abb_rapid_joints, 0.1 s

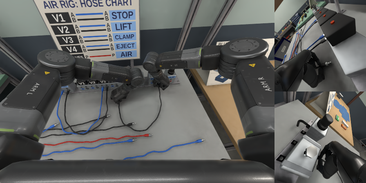R joints 92 18 -115 84 -96 91 -27, 479 -137 892, -5 17 -98, 3 -98 -18, 0, tips 17 38 106, 19 53 108, 6 45 63, -10 43 56, -22 42 51. L joints 85 11 -114 85 -94 101 1, 410 110 856, 0 0 -100, 24 -97 0, 2, tips 17 -35 106, 18 -59 107, 7 -44 69, -10 -41 62, -21 -39 55. Torso joints 344. Base. Head 0 54. Camera 73 0 1425, 58 0 -82, 0 -100 0
T_ROB_R: MoveAbsJ [92.2,18.4,-114.7,83.9,-95.8,91.3,-26.5], vmax, fine, tool0;
T_ROB_R: g_MoveTo 0.0;
T_ROB_R: Set_thumb [16.9,38.3,105.7];
T_ROB_R: Set_index [18.8,53.4,108.2];
T_ROB_R: Set_middle [6.5,44.9,62.7];
T_ROB_R: Set_ring [-9.8,43.1,55.8];
T_ROB_R: Set_little [-21.7,42.2,50.6];
T_ROB_L: MoveAbsJ [84.9,10.7,-114.1,85.3,-93.6,101.5,0.9], vmax, fine, tool0;
T_ROB_L: g_MoveTo 1.7;
T_ROB_L: Set_thumb [17.2,-34.6,105.6];
T_ROB_L: Set_index [18.4,-59.1,107.0];
T_ROB_L: Set_middle [6.7,-43.6,69.2];
T_ROB_L: Set_ring [-9.8,-40.9,62.0];
T_ROB_L: Set_little [-21.2,-39.0,55.4];
Set_torso [343.8];
Set_base [0.0,0.0,0.0];
Set_head [-0.1,54.1];

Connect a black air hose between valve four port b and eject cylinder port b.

T_ROB_R: MoveAbsJ [92.3,18.6,-114.7,84.5,-95.8,91.4,-26.1], vmax, fine, tool0;
T_ROB_R: Set_thumb [21.4,60.5,89.8];
T_ROB_R: Set_index [24.4,31.9,90.7];
T_ROB_R: Set_middle [6.4,44.9,62.6];
T_ROB_R: Set_ring [-9.9,43.4,55.7];
T_ROB_R: Set_little [-21.4,42.3,50.5];
T_ROB_L: MoveAbsJ [85.0,10.7,-114.1,85.4,-93.6,101.5,0.9], vmax, fine, tool0;
T_ROB_L: g_MoveTo 11.5;
T_ROB_L: Set_thumb [18.2,-28.6,106.6];
T_ROB_L: Set_index [17.8,-66.2,107.4];
T_ROB_L: Set_middle [6.6,-44.1,70.5];
T_ROB_L: Set_ring [-9.9,-39.9,64.8];
T_ROB_L: Set_little [-21.0,-39.4,59.3];
Set_head [-0.2,54.0];
